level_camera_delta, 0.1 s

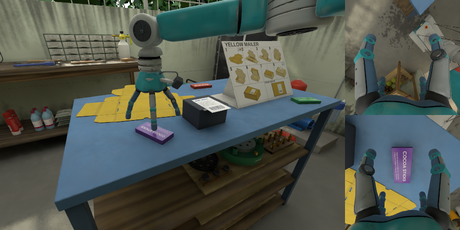R -57 196 409, 1 100 0, -99 1 -14, 126, tips 0 -73 123, 72 0 123, 0 72 123, -72 0 123. L -345 -22 110, 0 100 0, 88 0 47, 126, tips 0 73 123, 73 0 123, 0 -73 123, -73 0 123. Base. Head -28 26. Camera 270, 0 44 90, 100 0 0

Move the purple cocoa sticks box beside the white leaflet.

R501506500500500500496t500508500i492500500m500492500r508500500 L500500500 B500500500
